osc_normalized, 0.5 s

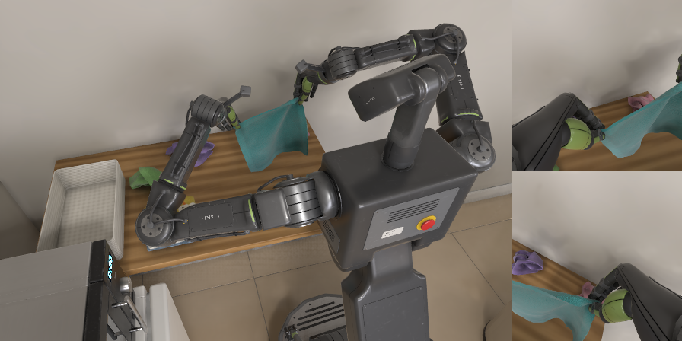R 443 54 1211, 13 25 -96, 99 -3 12, 0, tips 12 38 125, 21 53 126, 4 53 128, -13 47 122, -28 49 110. L 424 259 1183, 12 -43 -90, -99 -2 -13, 0, tips 14 -40 125, 20 -52 126, 4 -51 126, -13 -47 122, -28 -49 110. Base. Camera -444 442 1863, 68 -19 -71, -29 -95 -3

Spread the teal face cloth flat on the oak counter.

[-0.187, 0.010, -0.085, -0.104, -0.027, 0.258, 1.00, 0.000, 0.000, 0.000, 0.000, 0.000, 0.000, 0.000, 0.000, 0.000, 0.000, 0.000, 0.000, 0.000, 0.000, 0.000, -0.140, 0.083, 0.017, 0.271, -0.039, -0.209, 1.00, 0.000, 0.000, 0.000, 0.000, 0.000, 0.000, 0.000, 0.000, 0.000, 0.000, 0.000, 0.000, 0.000, 0.000, 0.000, 0.000, 0.000, 0.000]
